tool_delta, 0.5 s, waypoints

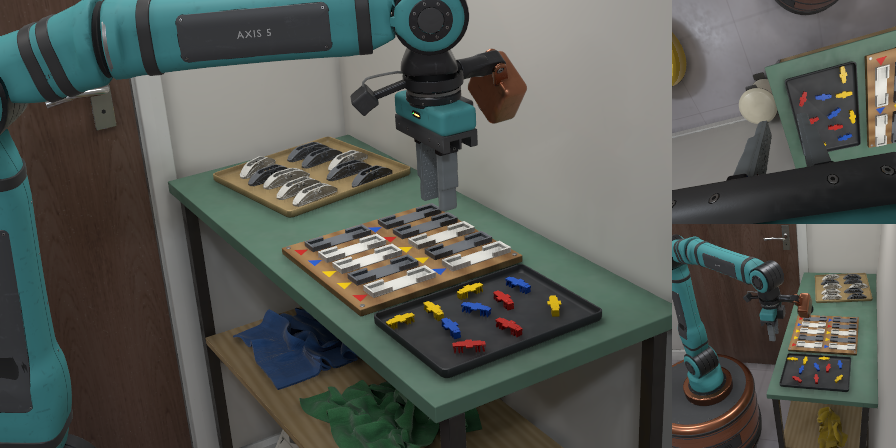R 81 497 1186, 0 100 0, -44 0 90, 31. Camera 761, -4 40 91, 100 9 0

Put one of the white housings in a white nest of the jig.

R464696560500500492500
